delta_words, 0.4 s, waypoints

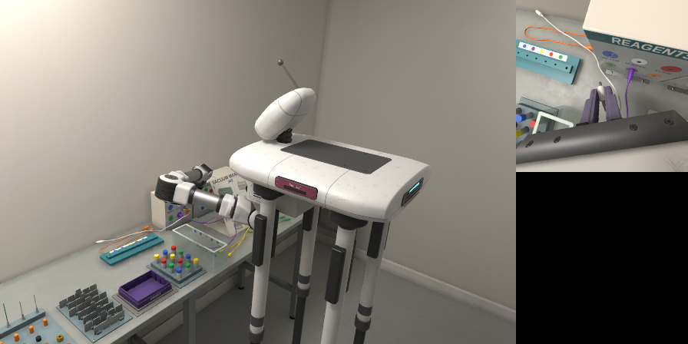R -326 817 1630, -48 87 8, 18 0 98, 12. Base. Camera 966, 2 35 94, 100 -6 0

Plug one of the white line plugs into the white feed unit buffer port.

R right 8 down 10 away 49 tipaway 4 cw 27 tipleft 9 close 12 B500500500
